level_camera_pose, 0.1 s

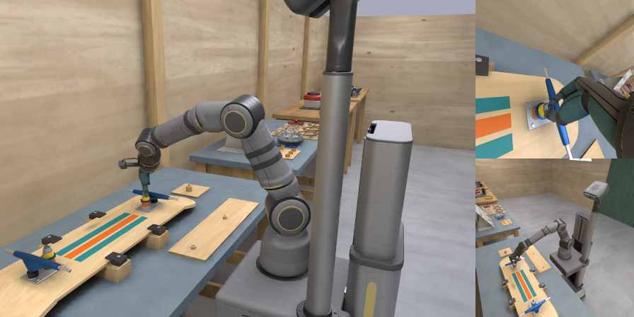R -292 448 1102, -1 100 -3, -29 2 96, 3, tips 12 28 104, 14 50 106, 6 37 54. Base. Camera 559, 0 29 96, 100 -1 0
R427612526499600497471502596003t500500500i500500500m500500500 B500500500

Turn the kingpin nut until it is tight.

R427612525500600500531500595000t502510497i501487495
